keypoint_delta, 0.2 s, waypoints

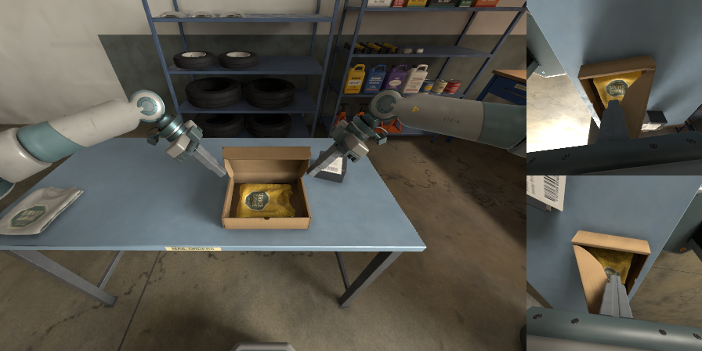R 155 402 461, -57 82 -1, 0 0 -100, 0. L -134 402 461, 57 82 0, 0 0 100, 0. Base. Head 0 42. Camera 581, 0 67 74, 100 0 0

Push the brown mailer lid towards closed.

R499502498500500506500500497 L501502498500500506500500497 B500500500
